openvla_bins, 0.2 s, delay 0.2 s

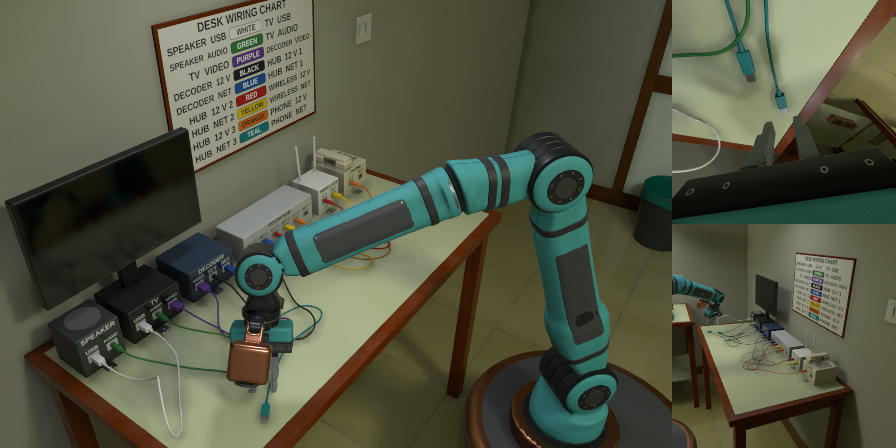R -135 299 1095, 0 98 21, 100 0 0, 27. Base. Camera 915, 0 -84 -54

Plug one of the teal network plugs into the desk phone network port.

128 132 130 120 129 128 62 128 128 128
